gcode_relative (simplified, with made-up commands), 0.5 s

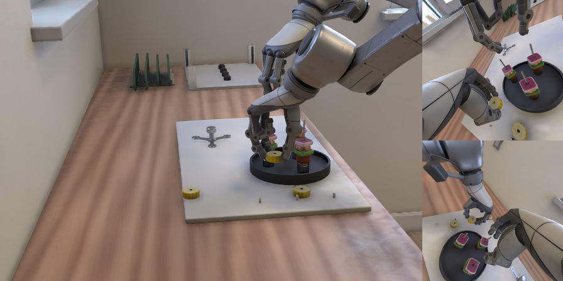R 584 -60 176, 0 0 -100, 87 49 0, 41, tips 14 22 134, 26 79 135, 7 79 135, -11 43 71. L 631 54 90, 1 0 -100, -71 71 -1, 27, tips 15 -28 134, 26 -71 136, 7 -71 135, -11 -47 60. Base. Camera 824 1085 473, -7 -94 -32, -100 8 -3

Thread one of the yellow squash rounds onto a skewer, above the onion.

T1 G91 G1 X36.1 Y-97.5 Z10.2 A0.1 B0.0 C0.6 S40.7
T2 G91 G1 X-45.1 Y-79.5 Z67.3 A0.0 B0.0 C0.0 S12.0
